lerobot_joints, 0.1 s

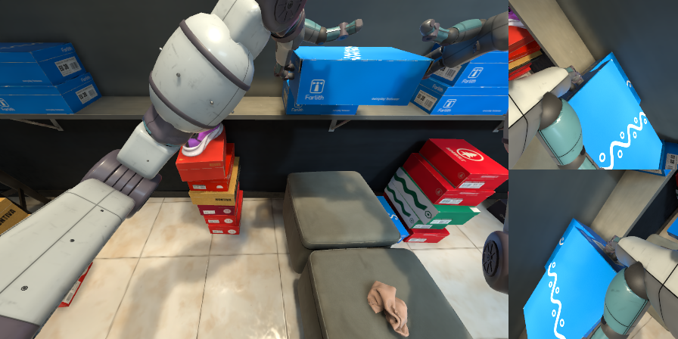R joints 91 38 6 102 66 -100 99, 835 -368 999, 34 89 -29, 67 -45 -59, 119, tips 21 -44 130, 29 160 131, 5 161 131. L joints 110 11 -43 106 39 -91 141, 844 -170 1001, 34 -89 -29, -69 -45 57, 119, tips 21 44 130, 30 -159 131, 6 -160 131. Torso joints 161. Base. Head 0 42. Camera 303 -1 1101, 74 0 -67, 0 -100 0
{"right_j1.pos": 90.6, "right_j2.pos": 38.5, "right_j3.pos": 6.3, "right_j4.pos": 102.3, "right_j5.pos": 66.2, "right_j6.pos": -99.9, "right_j7.pos": 98.6, "right_grip.pos": 100, "right_thumb_x.pos": 21.2, "right_thumb_y.pos": -44.4, "right_thumb_z.pos": 130.0, "right_index_x.pos": 29.5, "right_index_y.pos": 159.8, "right_index_z.pos": 130.7, "right_middle_x.pos": 5.3, "right_middle_y.pos": 161.0, "right_middle_z.pos": 131.1, "left_j1.pos": 110.5, "left_j2.pos": 11.2, "left_j3.pos": -42.5, "left_j4.pos": 105.9, "left_j5.pos": 39.2, "left_j6.pos": -90.8, "left_j7.pos": 140.6, "left_grip.pos": 100, "left_thumb_x.pos": 21.1, "left_thumb_y.pos": 44.2, "left_thumb_z.pos": 130.2, "left_index_x.pos": 30.1, "left_index_y.pos": -159.1, "left_index_z.pos": 130.8, "left_middle_x.pos": 5.8, "left_middle_y.pos": -160.4, "left_middle_z.pos": 131.0, "t1.pos": 161.1, "forward.pos": 0.0, "left.pos": 0.0, "turn_left.pos": 0.0, "pan.pos": 0.1, "tilt.pos": 42.0}

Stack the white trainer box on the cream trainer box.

{"right_j1.pos": 91.3, "right_j2.pos": 36.6, "right_j3.pos": 7.3, "right_j4.pos": 100.1, "right_j5.pos": 70.5, "right_j6.pos": -99.5, "right_j7.pos": 96.8, "right_grip.pos": 100, "right_thumb_x.pos": 21.3, "right_thumb_y.pos": -44.4, "right_thumb_z.pos": 130.0, "right_index_x.pos": 30.1, "right_index_y.pos": 147.5, "right_index_z.pos": 138.6, "right_middle_x.pos": 7.0, "right_middle_y.pos": 130.8, "right_middle_z.pos": 142.9, "left_j1.pos": 109.3, "left_j2.pos": 9.8, "left_j3.pos": -41.0, "left_j4.pos": 104.7, "left_j5.pos": 41.7, "left_j6.pos": -85.7, "left_j7.pos": 138.3, "left_grip.pos": 100, "left_thumb_x.pos": 21.2, "left_thumb_y.pos": 44.2, "left_thumb_z.pos": 130.2, "left_index_x.pos": 29.0, "left_index_y.pos": -147.7, "left_index_z.pos": 137.8, "left_middle_x.pos": 8.8, "left_middle_y.pos": -129.7, "left_middle_z.pos": 141.9, "t1.pos": 161.0, "forward.pos": 0.1, "left.pos": 0.1, "turn_left.pos": 0.0, "pan.pos": 0.2, "tilt.pos": 42.1}
